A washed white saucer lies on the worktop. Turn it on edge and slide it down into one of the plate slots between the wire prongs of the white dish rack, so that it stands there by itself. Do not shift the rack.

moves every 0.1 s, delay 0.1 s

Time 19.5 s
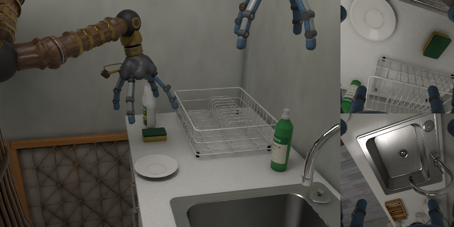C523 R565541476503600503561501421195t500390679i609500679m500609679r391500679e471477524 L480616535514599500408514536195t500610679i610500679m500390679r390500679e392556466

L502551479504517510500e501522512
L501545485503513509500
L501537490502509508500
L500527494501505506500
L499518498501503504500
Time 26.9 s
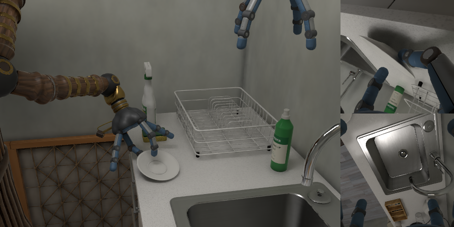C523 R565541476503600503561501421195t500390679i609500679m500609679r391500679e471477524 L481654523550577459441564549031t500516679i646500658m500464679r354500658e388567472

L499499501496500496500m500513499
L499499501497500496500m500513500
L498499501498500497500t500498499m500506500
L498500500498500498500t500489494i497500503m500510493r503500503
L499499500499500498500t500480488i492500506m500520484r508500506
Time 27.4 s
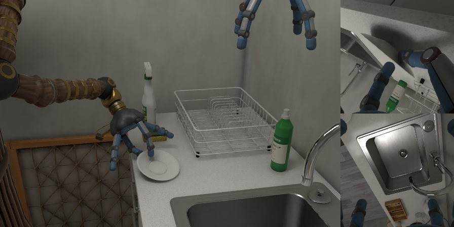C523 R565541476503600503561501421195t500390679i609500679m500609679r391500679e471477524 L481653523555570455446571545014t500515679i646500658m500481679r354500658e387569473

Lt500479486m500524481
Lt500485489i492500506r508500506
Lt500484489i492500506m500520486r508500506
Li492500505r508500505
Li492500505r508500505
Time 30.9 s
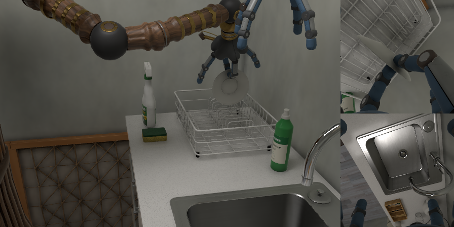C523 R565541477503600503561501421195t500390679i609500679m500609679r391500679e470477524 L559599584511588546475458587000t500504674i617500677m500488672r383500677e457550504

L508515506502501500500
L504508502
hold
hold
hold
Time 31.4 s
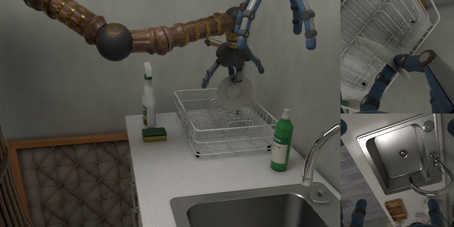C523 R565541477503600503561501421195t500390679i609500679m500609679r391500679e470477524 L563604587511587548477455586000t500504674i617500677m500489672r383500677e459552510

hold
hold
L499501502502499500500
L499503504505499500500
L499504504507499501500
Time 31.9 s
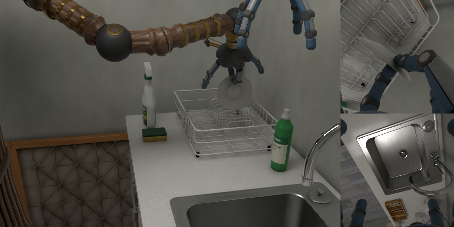C523 R565541476503600503561501421195t500390679i609500679m500609679r391500679e470477524 L563605587511586550476453585000t500504674i617500677m500489672r383500677e459553510

L500505503506498501500
L499511503
L498517502501500500500
L498520501e502506508
L499520501e502505508
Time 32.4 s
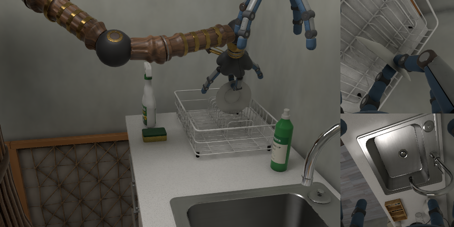C523 R565541476503600503561501421195t500390679i609500679m500609679r391500679e470477524 L564611589509582556475447581000t500504674i617500677m500489672r383500677e458557513

L498520501e502505509
L498519501
L498516501
L498513501
L498509501
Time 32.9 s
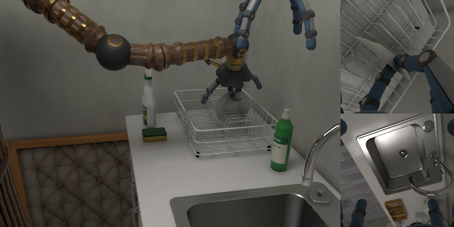C523 R565541476503600503561501421195t500390679i609500679m500609679r391500679e470477524 L563622589508582556475447581000t500504674i617500677m500489672r383500677e458561515

L498506500t500483488i498500500m499521486r502500501
L499503500
L499501500
L498500500
hold
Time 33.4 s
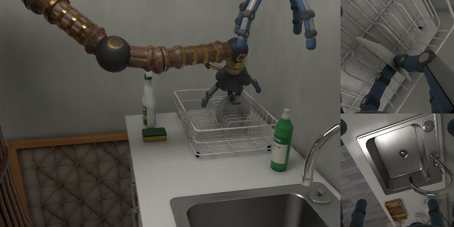C523 R565541476503600503561501421195t500390679i609500679m500609679r391500679e470477524 L563625589509582556475447581000t500504674i615500677m500488672r385500677e457563517

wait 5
L498498500
hold
hold
Lt500487491m499516490
L499497500t500495497m500506497
Lt500501500m500499500
L498497500
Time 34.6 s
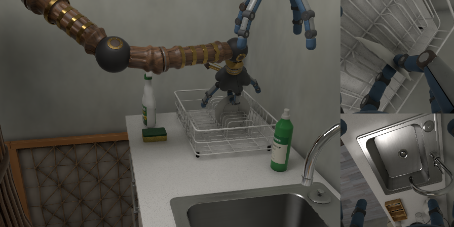C523 R565541476503600503561501421195t500390679i609500679m500609679r391500679e470477524 L563625589509582556475447581000t500505675i615500677m500488673r385500677e457563516

L498497500t500501499m500499499
Lt500502499m500499499
L499497500t500511501i509500496m500492501r491500496
L498497500t500521503i519500490m500482504r483500491
L498493499t500525503i518500490m500477505r477500486
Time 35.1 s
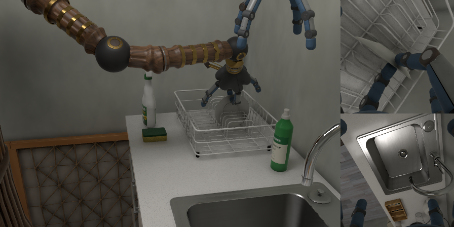C523 R565541476503600503561501421195t500390679i609500679m500609679r391500679e470477524 L563624589509582556475447581006t500510675i617500676m500484673r383500677e457563516

L498488499t500523502i518500488m500476504r481500487
L497481498499500499500t500517501i514500490m500481502
L493475498498500499500t500510501i509500493m500490501r494500494e503488492
L488468497496501498500i505500496m500497501r496500496
L484464496493501497500m500501500r496500496
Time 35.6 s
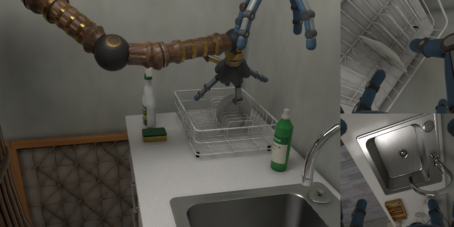C523 R565541477502600503561501421195t500390679i609500679m500609679r391500679e470477524 L562617589510583555475449582070t500543678i643500660m500454678r358500661e457560513

L479464496491501497500t500501500m500502500r495500496
L476466496490501496500e497483482
L477470496490502496500r496500496e497482483
L478476497491501497500e499485488
L481482498492501497500r499500499e501488493
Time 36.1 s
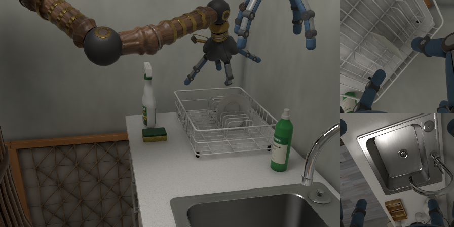C523 R565541476502600503561501421195t500390679i609500679m500609679r391500679e470477524 L552599585518590540475465590070t500545679i646500658m500455679r355500658e452553501

L486488498494501498500
L492493500
hold
hold
hold
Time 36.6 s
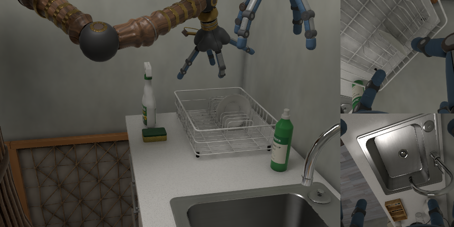C523 R565541476503600503561501421195t500390679i609500679m500609679r391500679e471477524 L546593584522592532475474593070t500545679i646500658m500455679r354500657e451549497

hold
hold
hold
hold
hold
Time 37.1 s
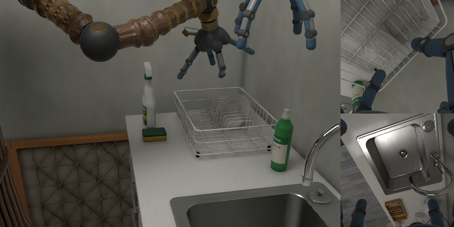C523 R565541476503600503561501421195t500390679i609500679m500609679r391500679e470477524 L546593584522592532475474593070t500545679i646500658m500455679r354500657e451549497

hold
hold
hold
hold
hold
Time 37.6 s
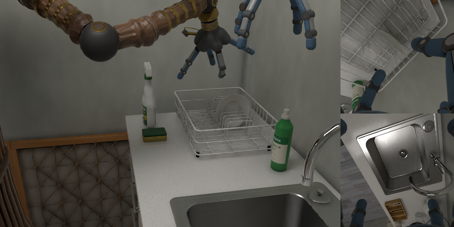C523 R565541476503600503561501421195t500390679i609500679m500609679r391500679e470477524 L546593584522592532475474593070t500545679i646500658m500455679r354500657e451549497

done
